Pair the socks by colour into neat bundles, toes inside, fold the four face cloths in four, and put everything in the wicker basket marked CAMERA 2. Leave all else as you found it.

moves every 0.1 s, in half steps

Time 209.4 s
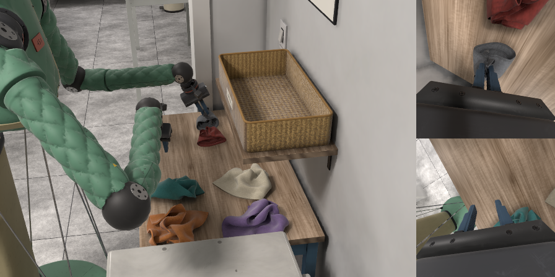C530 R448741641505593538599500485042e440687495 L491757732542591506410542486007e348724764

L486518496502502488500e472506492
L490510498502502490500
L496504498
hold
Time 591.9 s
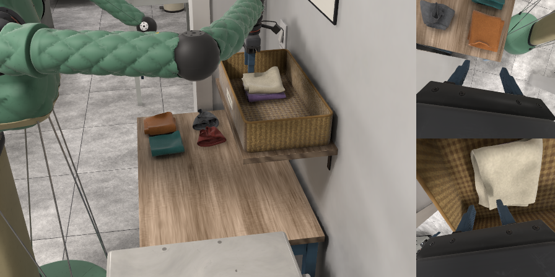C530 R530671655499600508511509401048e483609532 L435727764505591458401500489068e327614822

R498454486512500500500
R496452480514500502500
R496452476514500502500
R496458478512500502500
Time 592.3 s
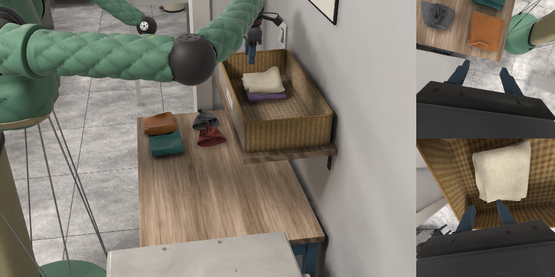C530 R529661651498598518511518402048e481608525 L435727763505591458401500489068e327614822

R496468484508500502503e496494490
R498482492504500500500e502496506
hold
R498496498
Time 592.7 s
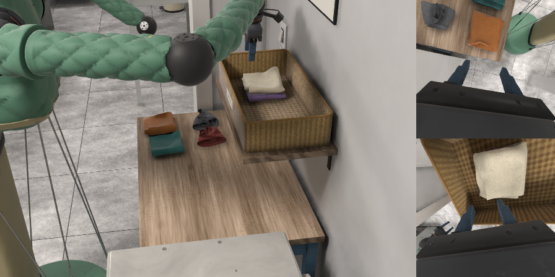C530 R529659650498598521511521403051e480607522 L435727764505591458401500489068e327614822

hold
hold
R496496496
hold
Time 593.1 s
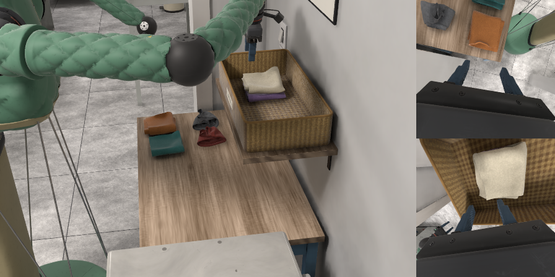C530 R529659650498598521511521403051e480607521 L435727763505591458401500489068e327614822

hold
hold
R484494498
R470490500502498500503
R450488502
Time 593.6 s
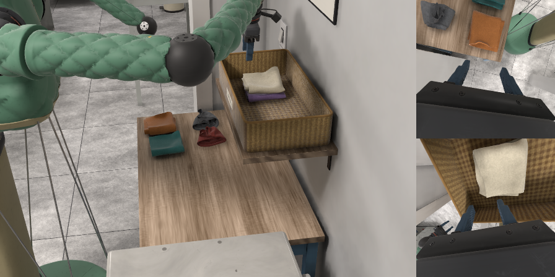C530 R526658650498598521511521403052e480607520 L435727764505591458401500489068e327614822

R436488502502498500504
R428492504e500500500
R424496508502498502500
R418502510
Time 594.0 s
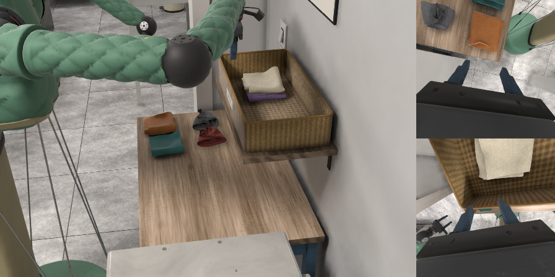C530 R512657652497597522512522403056e478607517 L435726764505591458401500489068e327614822

R412508512500498500504e502504504
R416514512500498500500e504504510
R420520514e506510514
R426534516500498502500
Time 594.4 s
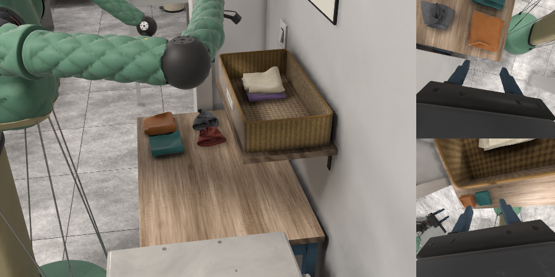C530 R494660655497597522513522403060e478607517 L435727764505591458401500489068e327614822

R436550518500496500500
R442570520
R448582520
R452590520e510552530
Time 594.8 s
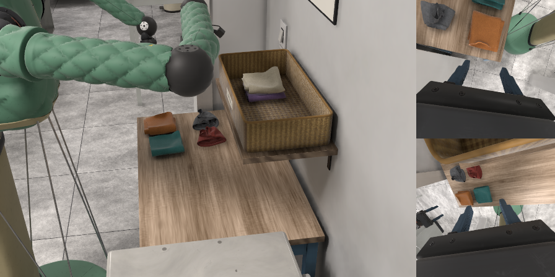C530 R482674660497598522515522404060e480615521 L435727764505591458401500489068e327614822

R456588518500498500500e510546532
R456584520 Le512506500
R458584518500498500500
R460584518500498500500
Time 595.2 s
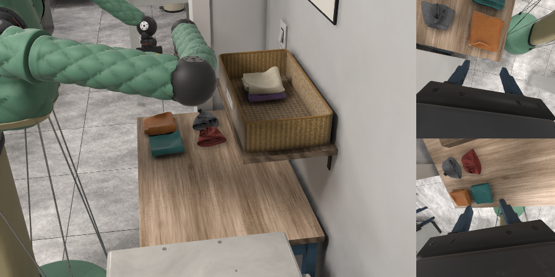C530 R473693664496598522516522404060e481624527 L435726764505591458401500489068e327613822

R458594518
R464588518500498500500
R464590518
R466586516500498498500e500552540
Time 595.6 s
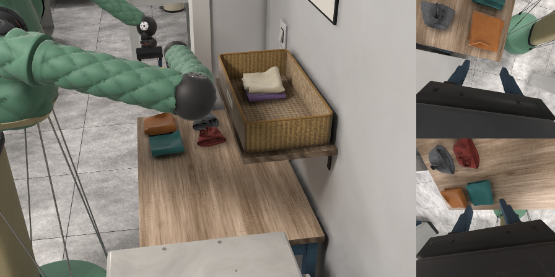C530 R466713669496598521518522404060e481637533 L435727764505591458401500489068e328614822

R468584516500498498500
R470578514
R472576512500498500500
R474570512e494546534
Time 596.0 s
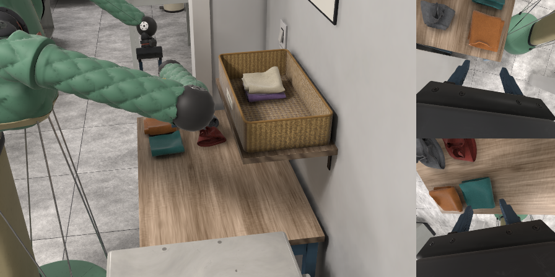C530 R459731672496598521519521404060e480648539 L435727764505591458401500489068e327614822

R476568512
R480562510498500500500
R478560510
R480558508
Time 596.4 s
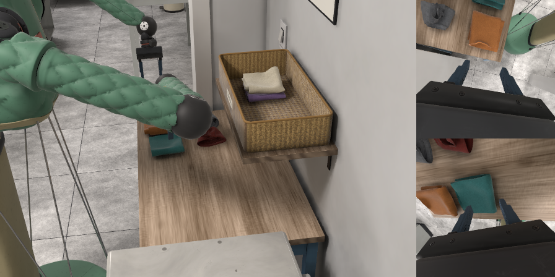C530 R455746675495598520519520404060e478657544 L435727764505591458401500489068e327614822

R482554506e492532524
R486542504
R492528502500498498500
R494512500
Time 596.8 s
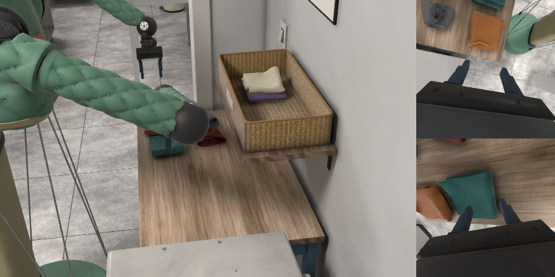C530 R452755676496598519520520404060e477663547 L435727764505591458401500489068e328614822

hold
hold
hold
R498508498
R496520498
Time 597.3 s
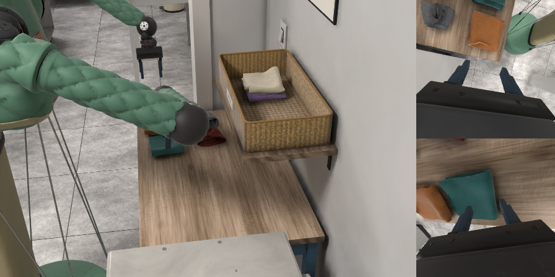C530 R452756677496598519520520404060e476663548 L435727764505591458401500489068e328614822

R496530500
R496534500
R496532500
R496526498
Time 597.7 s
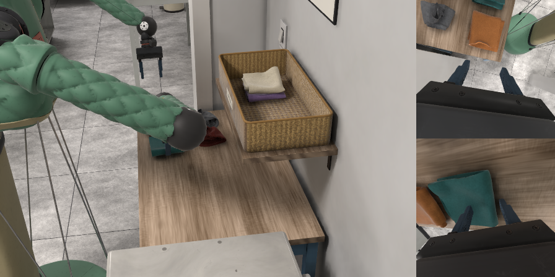C530 R452764677496598519520520404060e475668549 L435727764505591458401500489068e328614822

R496518498e498508512
R498514498502500500495
R498508502504500500500
R496502506506500502486
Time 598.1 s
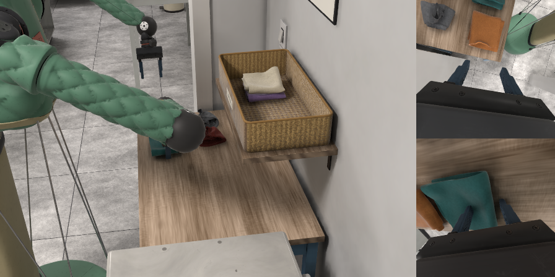C530 R451767677496598521520521404055e474669549 L435727764505591458401500489068e328614822

R496502508510500502500
R498500508512500502490
R496502508514500502500
R496502508518500504492
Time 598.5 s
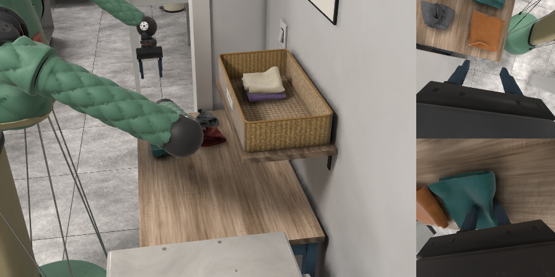C530 R451767679494596528520529406036e472672546 L435727764505591458401500489068e328614822

R496502510524500504500
R496502510528502506495e480524468
R494504510530500506500
R494504510532500506495
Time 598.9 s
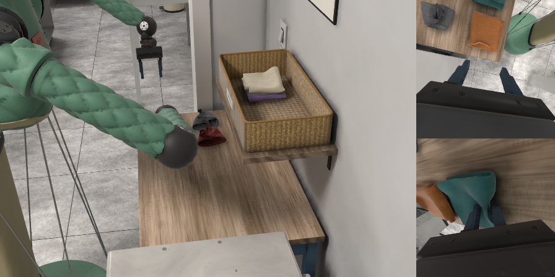C530 R451766681491589545518546413025e468676537 L435726763505591458401500489068e328614822

R496506510532500506500
R496506510530500506492
R496508510524500506500
R496506506516500504493
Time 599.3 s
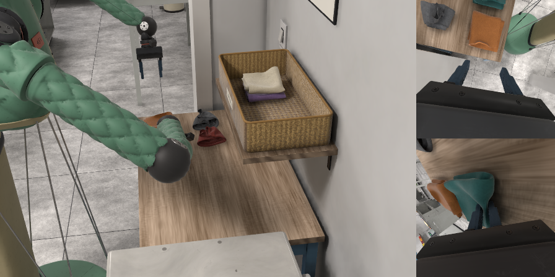C530 R451766681487578561516562423014e464680530 L435727764505591458401500489068e328614822

R496504506510500502500
R496502506506500500494
R494500506502500500494
R496498502502500500495
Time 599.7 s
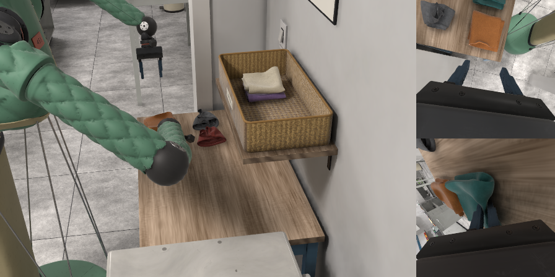C530 R450766682486576564516565426010e463681529 L435727764505591458401500489068e328614822

hold
hold
hold
hold
hold
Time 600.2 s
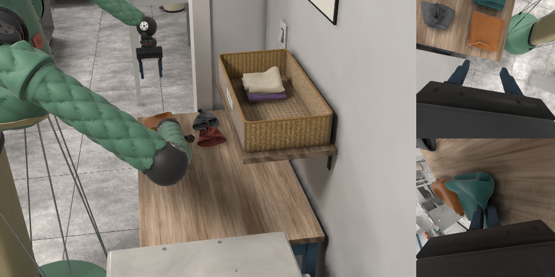C530 R450766682486575564516566426010e462681528 L435727764505591458401500489068e328614822

R498494502
R496486502498500500500e512490514
R496476502e514486514
R498468504498500500500e514484512
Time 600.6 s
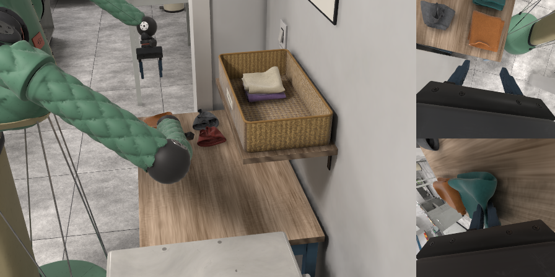C530 R450763683486576563516565425010e464680529 L435727764505591458401500489068e328614822

R500460504496500498500e514482512
R498456502496500498500e516480512
R498454502496502500500e518476512
R500448502494502500500
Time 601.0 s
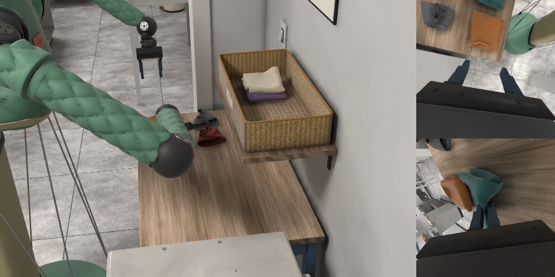C530 R451754684488578561515562423010e466676529 L435727764505591458401500489068e328614822

R504444502494500498500
R502444502494500498500
R508438498494502498500
R508438490494502500500e522456504
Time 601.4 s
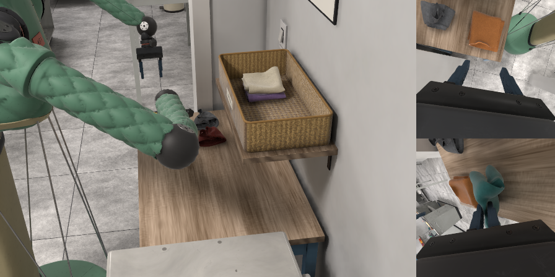C530 R452742684489581557515558420010e470670530 L435727764505591458401500489068e328614822

R514434480496502500500e520450494
R516432474496502500500e516452488
R520430470496502498500e514452482
R520428466496502500500e512450480
